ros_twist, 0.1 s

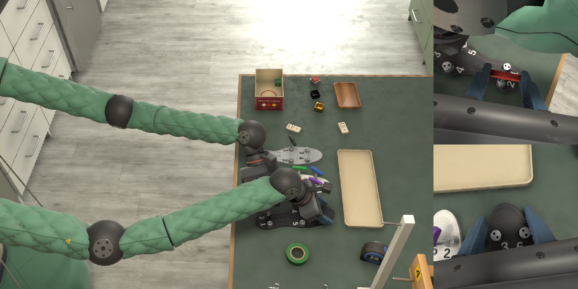R 1205 -206 16, 62 2 -79, 3 -100 0, 58. L 1034 -196 61, 17 -72 -67, -97 -23 0, 44. Camera 907 -962 1229, -1 65 -76, 100 -5 -5

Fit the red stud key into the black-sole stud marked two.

right_twist: {linear: {x: 0.000, y: 0.000, z: 0.000}, angular: {x: 0.00, y: 0.00, z: 0.00}}
right_gripper: {position: 0.054}
left_twist: {linear: {x: -0.001, y: -0.002, z: -0.014}, angular: {x: 0.00, y: 0.00, z: 0.00}}
left_gripper: {position: 0.040}
